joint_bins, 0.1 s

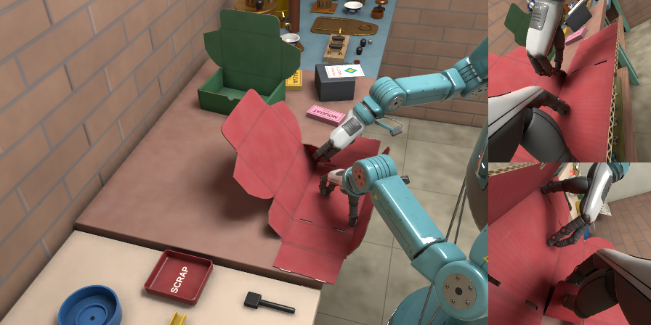R joints 20 27 -41 111 18 -49 -28, 482 -89 48, 54 -11 -83, 37 92 12, 0, tips 11 43 122, 21 55 125, 4 58 125. L joints 22 23 -45 110 23 -64 2, 415 50 15, 6 1 -100, -68 73 -3, 96, tips 14 11 122, 21 -105 125, 8 -105 126. Torso joints 305. Base. Camera 327 898 849, 28 -72 -64, -95 -32 -5

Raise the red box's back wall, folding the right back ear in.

125 125 128 124 122 132 130 0 129 128 128 128 128 128 128 128 128 128 128 128 128 128 128 128 230 128 128 128 128 128 128 127 128 128 128 128 128 128
